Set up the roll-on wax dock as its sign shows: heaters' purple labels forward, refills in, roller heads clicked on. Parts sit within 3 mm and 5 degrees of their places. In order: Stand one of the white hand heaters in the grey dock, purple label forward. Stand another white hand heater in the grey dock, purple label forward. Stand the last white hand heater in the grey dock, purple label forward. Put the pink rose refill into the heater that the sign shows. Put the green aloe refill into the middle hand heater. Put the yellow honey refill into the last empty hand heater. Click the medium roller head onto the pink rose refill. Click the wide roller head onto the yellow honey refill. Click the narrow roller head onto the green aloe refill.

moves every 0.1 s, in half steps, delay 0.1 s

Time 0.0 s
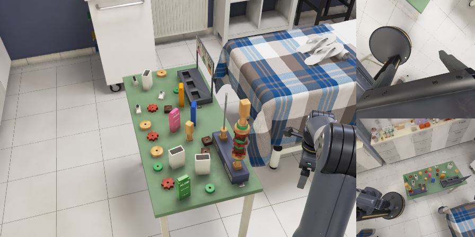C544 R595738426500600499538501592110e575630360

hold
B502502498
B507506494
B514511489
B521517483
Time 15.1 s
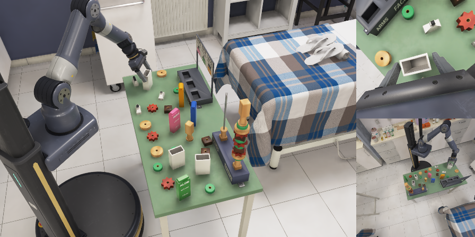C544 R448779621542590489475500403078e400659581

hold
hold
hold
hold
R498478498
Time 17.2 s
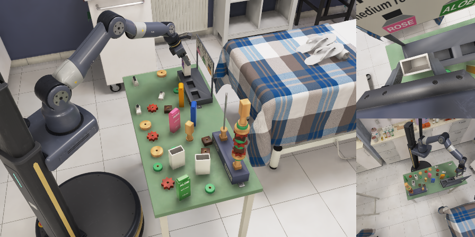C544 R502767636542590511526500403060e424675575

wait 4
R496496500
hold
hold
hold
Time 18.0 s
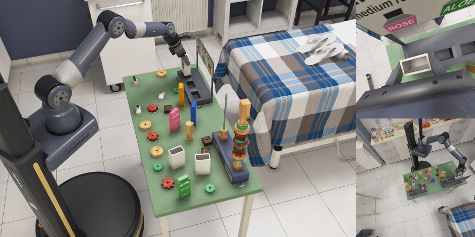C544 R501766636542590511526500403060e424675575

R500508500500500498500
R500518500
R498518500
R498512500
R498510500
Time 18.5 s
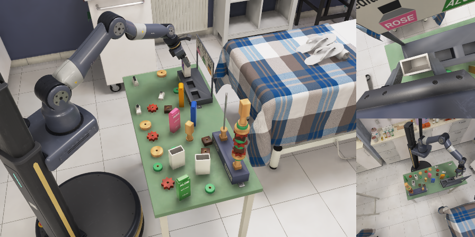C544 R501769636543590511526500403060e424676576

R500512498
R498518498
R500522498
R498522498
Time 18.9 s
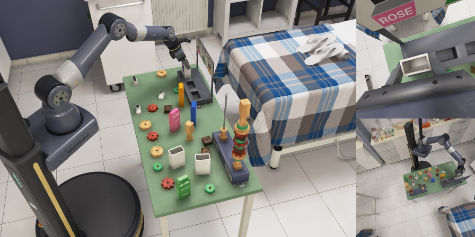C544 R501772636543590511526500403060e425678577

R498516498
R498506500
hold
hold
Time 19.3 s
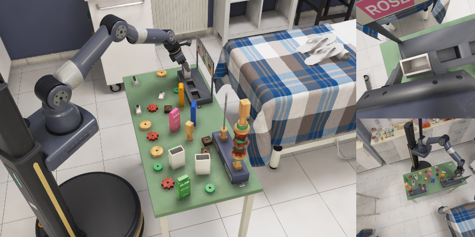C544 R501777636543590511526500403060e426681577

R500500498500500500510
R500500498500500500509
hold
hold
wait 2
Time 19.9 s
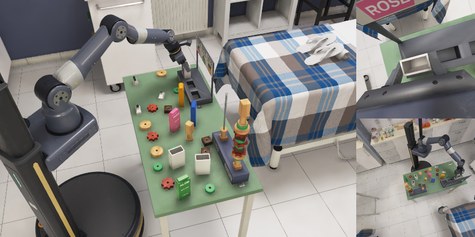C544 R501777636542590511526500403060e426681577

R498494500
R498474500
R498448496
R501420488500510500500
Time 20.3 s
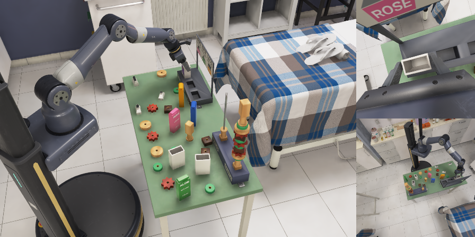C544 R501775636542590511526500403069e425680577

R502406474500520500500
R504410452500526500500
R506424426500528500511
R510446404500530500500
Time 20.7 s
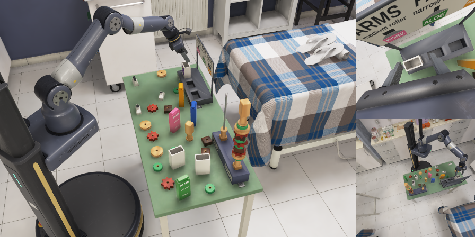C544 R502755629544590505511500401069e422669573

R511468393500532500500
R509486388500534500500
R509498386500534500500
R509506388500534502500
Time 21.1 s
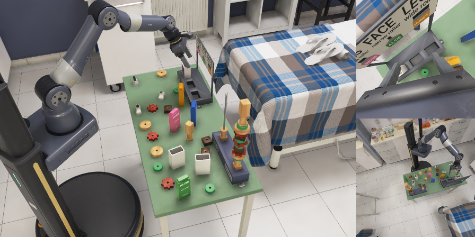C544 R504749606544590494487500401080e421658563

R509508386500534500500
R509508386500536500500
R507508384500536500500
R507508384498536500500
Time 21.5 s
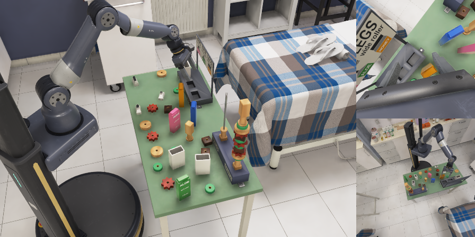C544 R507751582540590483461500408080e422653554

R507508386498536500500
R507508386500538500500
R509506388500538500500
R507508386500536500500
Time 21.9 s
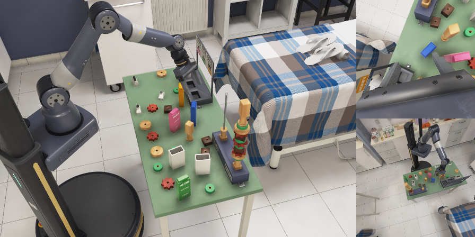C544 R509753557534590473437500422080e425652545

R507510388500536500500
R507508388500536500500
R507508390500536500500
R505508388498534500500
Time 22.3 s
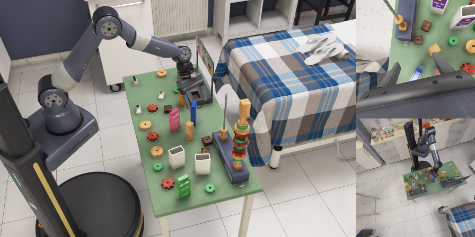C544 R511755533525590465419500442080e430652536

R505508390498534500500
R505508392500534500500
R505510390500532500500
R505514388500530500500
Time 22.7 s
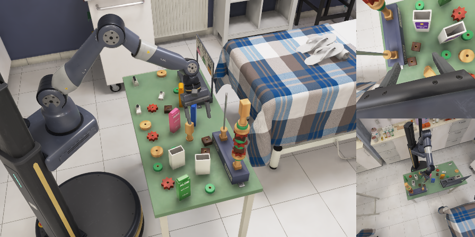C544 R513758509515590459406500465080e434655526

R507516392500530500500
R506520398500528500500
R505524410498524500500
R503526436498518500500
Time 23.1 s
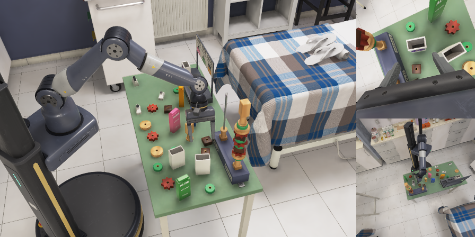C544 R514761488507590458401500484080e440661515

R501526462500512500500
R499514482
hold
hold
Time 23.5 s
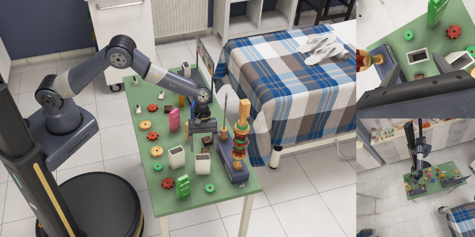C544 R515766478502590457400499493080e443667510

R498498502
hold
hold
R498498502
hold
R498500502
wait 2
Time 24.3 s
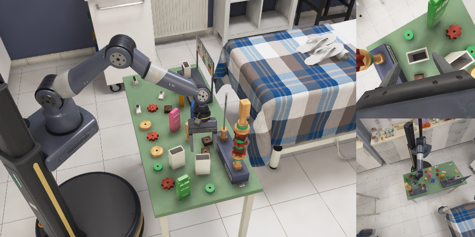C544 R515767479502590457400499493080e443666510

hold
R495520490498502500500
R492540479
R494548479498500498500
R495544484
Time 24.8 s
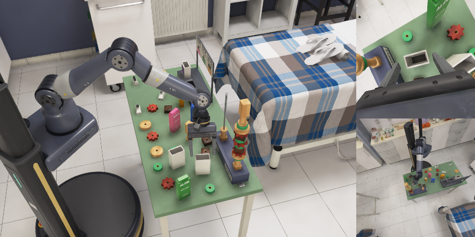C544 R514772476502590456400500494080e444669509

R497534492
R498522496
R500508500
hold
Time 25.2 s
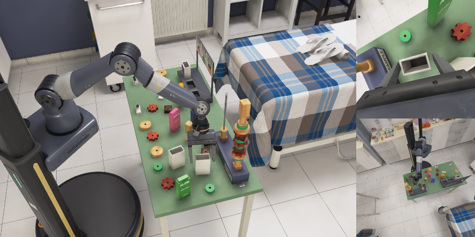C544 R514779474503590456400500494080e447673508

hold
R498498502500500500476
hold
hold
hold
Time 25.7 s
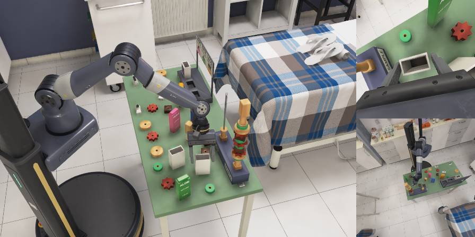C544 R514779474503590456400500494069e447673508

hold
hold
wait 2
R498476500
R498448500500498500500
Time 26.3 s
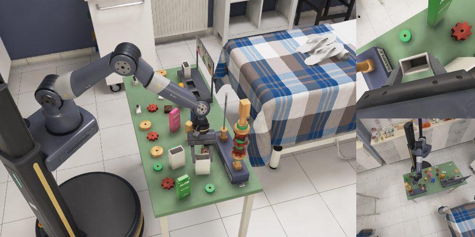C544 R514779474503590456400500494060e447673508

R500418506500490500500
R499404518500480500500
R499402536500474500500
R498410554500472500500
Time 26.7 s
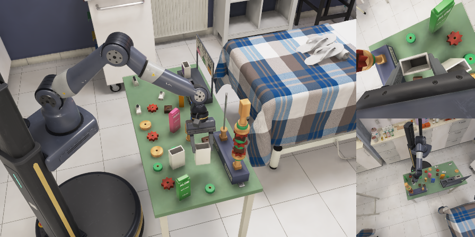C544 R514762477508590456401500483060e441663509

R496426576500470500500
R497444590500468500500
R496462600500468500500
R496476604500468500500
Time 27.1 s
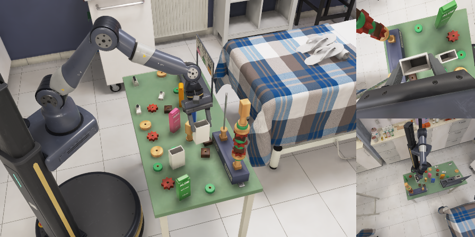C544 R514747494517590459408500461060e432652516

R495486608500466500500
R495490608500466500500
R493494608502464500500
R495494608502464500500
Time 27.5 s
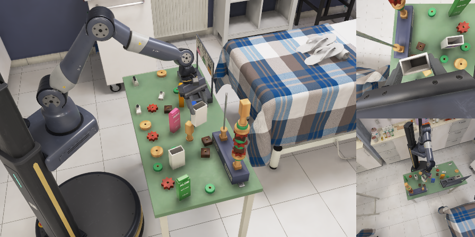C544 R513745517527590465421500439060e426647526

R495494608500464500500
R495494608500464500500
R493494608500464500500
R493494606500464500500
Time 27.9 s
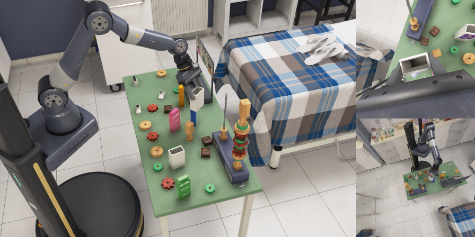C544 R512744541535590474440500420060e423646534

R493492608500464500500
R493494608502464500500
R493494610502464500500
R493494608500464500500
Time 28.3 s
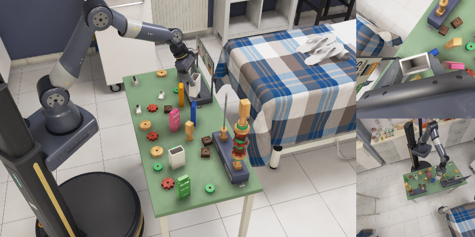C544 R510743565541590484465500406060e421646542

R493498608500464500500
R491502608500466500500
R491510608500468500500
R491520606502468500500
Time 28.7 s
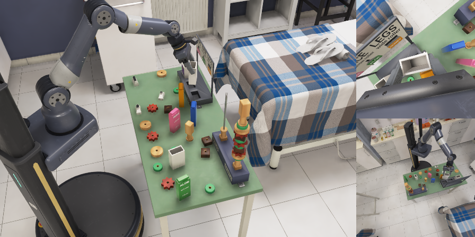C544 R509744589543590495490499401060e420650550

R492538598502468500500
R493552588500470500500
R494566568500472500500
R496574548500474500500
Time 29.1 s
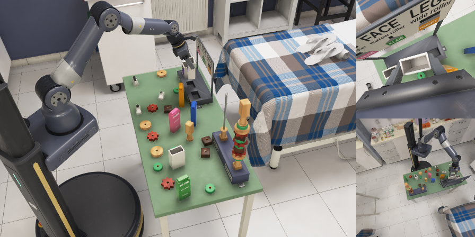C544 R507754610543590505513499401060e423658560

R498564522502482500500
R497546508502488500500
R498520500
R498504498
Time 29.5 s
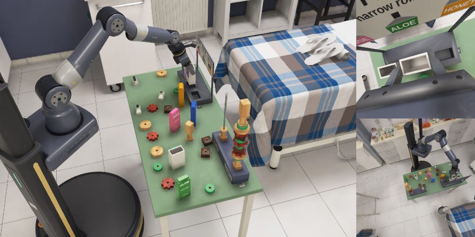C544 R507766615542590511526500403060e427666564

hold
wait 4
R498496496
hold
hold
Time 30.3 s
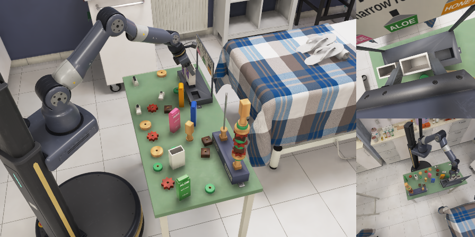C544 R507767614542590511526500403060e427666564

hold
R498508498500500498500
R498518496500500496500
R498518498
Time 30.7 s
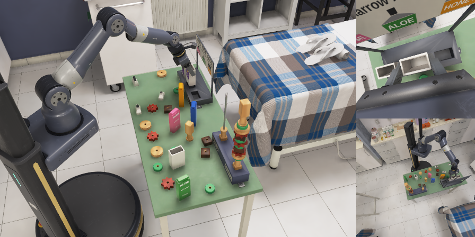C544 R507768614542590511525500403060e427666564

R498512498
R498510498
R498512498
R498520498
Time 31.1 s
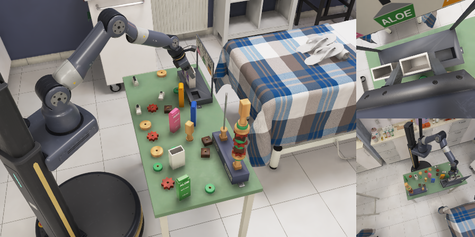C544 R507771614543590511526500403060e428668565

R500524498
R500522498
R498516498
hold
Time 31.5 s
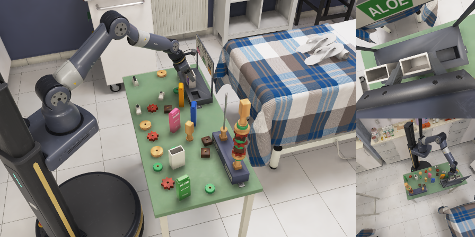C544 R507776614543590512525500403060e429671566

hold
hold
R500500498498500500510
R500500498498500500509
hold
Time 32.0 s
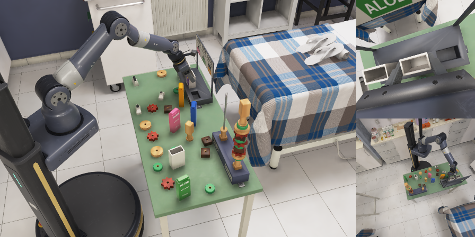C544 R507777614543590511525500403065e430671566

R498498500
R498486500
R498464500
R498438494500504500500
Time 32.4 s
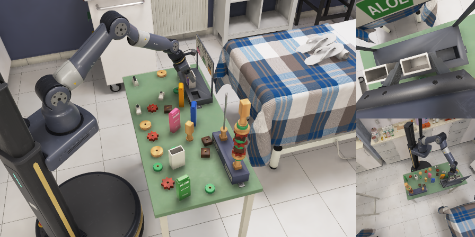C544 R507776614543590511525499403069e429671566

R497416486500512500500
R495410467500520500500
R490414447500526500500
R488432425500528502511
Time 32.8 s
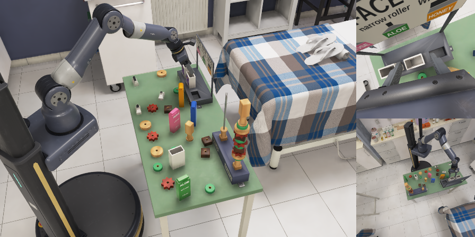C544 R506758609544589506515499401069e425662562

R486454407500528502500
R484476396500530502500
R483490390500532502500
R483502390500532500500
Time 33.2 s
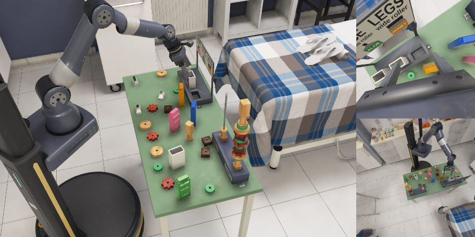C544 R504750592544590498496500400080e420651553

R483508392500532500500
R483510392500532502500
R483510390500534502500
R483510392500534502500
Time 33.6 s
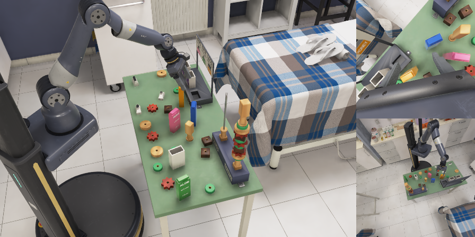C544 R500751568541590488472500404080e418645544

R483510394500534502500
R483510394500532500500
R481512392500532500500
R481512392500534500500
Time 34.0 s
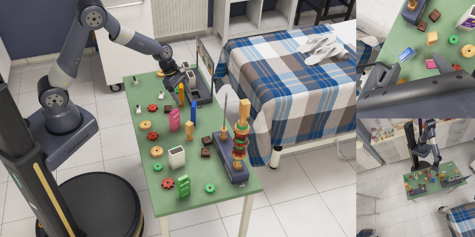C544 R497754545536591479449500414080e418642536

R481510392500534502500
R481512394500532502500
R480512396500530500500
R481514394500530500500
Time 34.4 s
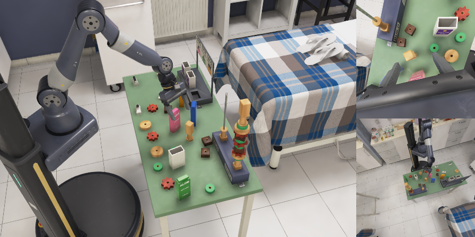C544 R492757519528591470427500431080e419641527

R481516394500530502500
R482522400500526502500
R484524406500524500500
R486526425500520500500
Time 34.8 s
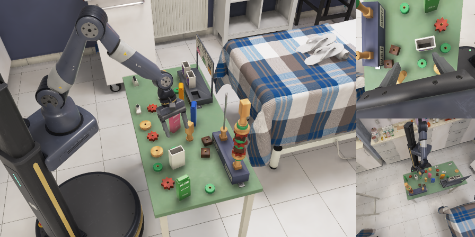C544 R489761497521592466415500448080e421642518

R490528451498514500500
R494522477498508500500
R497510492
hold
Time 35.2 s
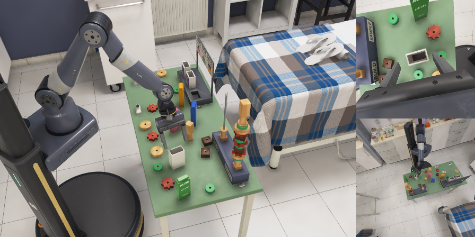C544 R487767487517592463410499456080e425646513

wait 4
R500500502
hold
hold
hold
R498520494
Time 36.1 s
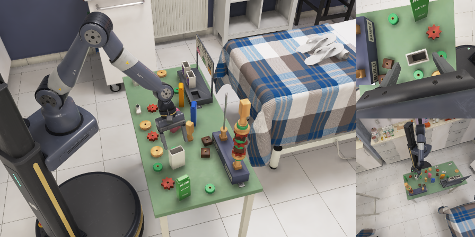C544 R487767487517591463410499456080e425646513

R501542488
R503550486
R503542488500498498500
R501532492
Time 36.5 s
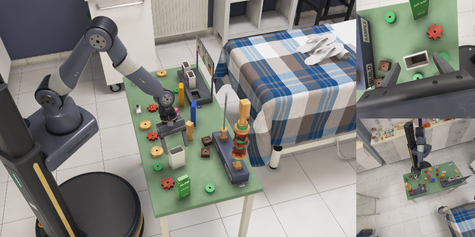C544 R488774485517591463410499456080e430650511

R500520498
R500510500
hold
hold
